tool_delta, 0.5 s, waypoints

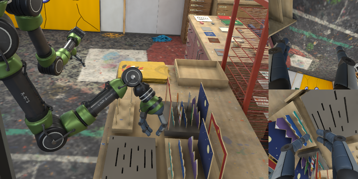R 100 661 867, 13 99 -5, -92 14 38, 17, tips 0 -18 146, 12 17 147, -12 17 147. L -375 754 1666, 7 97 24, -97 11 -20, 126, tips 0 75 145, 12 -74 147, -12 -74 147. Camera 845, 2 48 88, 100 -4 0

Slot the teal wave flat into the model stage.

R481449543495495465501t500500500i500500500m500500500 L500500501
